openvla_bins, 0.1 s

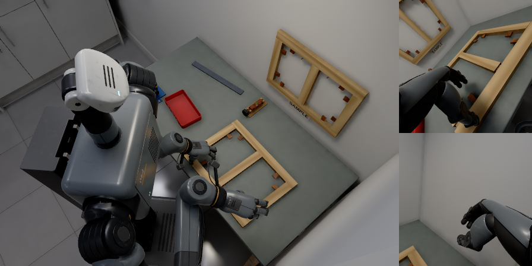R 182 219 939, 58 22 79, 74 27 -62, 25, tips 17 26 123, 25 67 124, 6 68 124, -13 40 67. L 12 115 1288, 5 49 87, -96 27 -10, 79, tips 17 1 123, 28 -94 125, 6 -94 125, -13 -40 66. Base. Camera 1226, -5 -49 -87

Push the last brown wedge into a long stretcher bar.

128 128 128 128 128 128 67 128 128 128 128 128 128 128 128 128 128 128 128 127 128 128 127 121 116 208 128 128 128 128 128 128 128 128 128 128 128 128 128 128 128
